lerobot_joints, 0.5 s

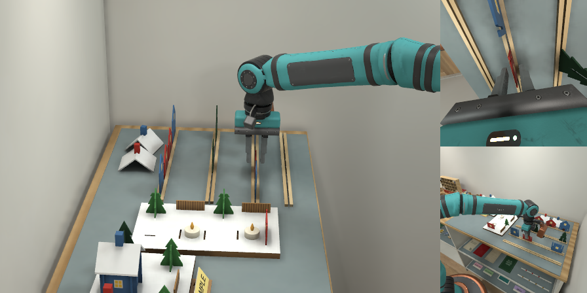R joints 52 4 104 0 72 54, 448 -488 60, 0 0 -100, 96 -26 0, 24. Base. Camera 916 1109 893, -21 -88 -44, -98 22 2
{"j1.pos": 51.6, "j2.pos": 3.8, "j3.pos": 103.9, "j4.pos": 0.2, "j5.pos": 72.3, "j6.pos": 53.6, "grip.pos": 22, "forward.pos": 0.0, "left.pos": 0.0, "turn_left.pos": 0.0}

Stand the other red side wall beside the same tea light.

{"j1.pos": 51.6, "j2.pos": 3.7, "j3.pos": 104.7, "j4.pos": 0.2, "j5.pos": 71.1, "j6.pos": 53.5, "grip.pos": 0, "forward.pos": 0.0, "left.pos": 0.0, "turn_left.pos": 0.0}
